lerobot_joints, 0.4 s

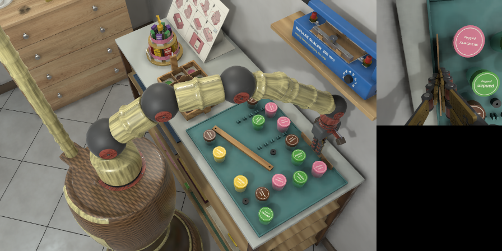R joints 42 57 19 51 0 52 -107, 609 -518 870, 1 0 -100, -90 43 -1, 2. Torso joints 310. Base. Camera -272 -652 2199, 42 40 -82, 60 -80 -8
{"j1.pos": 41.9, "j2.pos": 57.5, "j3.pos": 19.4, "j4.pos": 50.6, "j5.pos": 0.2, "j6.pos": 51.8, "j7.pos": -106.5, "grip.pos": 2, "t1.pos": 309.7, "forward.pos": 0.0, "left.pos": 0.0, "turn_left.pos": 0.0}

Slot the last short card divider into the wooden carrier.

{"j1.pos": 42.0, "j2.pos": 55.9, "j3.pos": 19.4, "j4.pos": 51.5, "j5.pos": 0.4, "j6.pos": 52.3, "j7.pos": -106.7, "grip.pos": 0, "t1.pos": 309.8, "forward.pos": 0.0, "left.pos": -0.1, "turn_left.pos": 0.0}
